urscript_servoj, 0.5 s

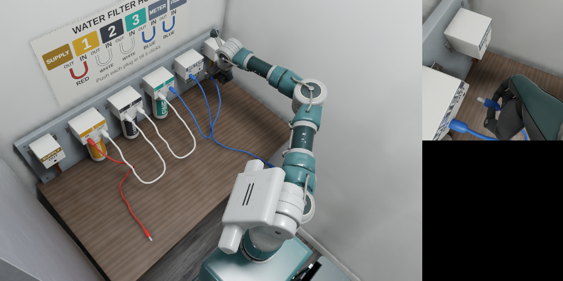R joints 112 62 -119 69 -89 69 -70, 630 -464 960, 37 45 -81, -3 -87 -50, 3, tips 19 34 106, 18 58 108, 6 46 62, -10 43 55, -22 42 50. Torso joints 641. Base. Camera 29 258 1916, 34 -45 -83, -71 -70 9
servoj([1.9467, 1.0833, -2.0853, 1.2120, -1.5450, 1.1969, -1.2178])
rq_move(248)
set_thumb([0.019, 0.034, 0.106])
set_index([0.018, 0.058, 0.108])
set_middle([0.006, 0.046, 0.062])
set_ring([-0.010, 0.043, 0.055])
set_little([-0.022, 0.042, 0.050])
set_torso([0.641])
set_base([0.000, 0.000, 0.0000])

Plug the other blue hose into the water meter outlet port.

servoj([1.8757, 0.9847, -2.0499, 1.0439, -1.4817, 1.1688, -1.3261])
rq_move(255)
set_thumb([0.019, 0.045, 0.101])
set_index([0.020, 0.046, 0.101])
set_middle([0.007, 0.046, 0.061])
set_little([-0.022, 0.043, 0.050])
set_base([0.000, 0.000, 0.0003])
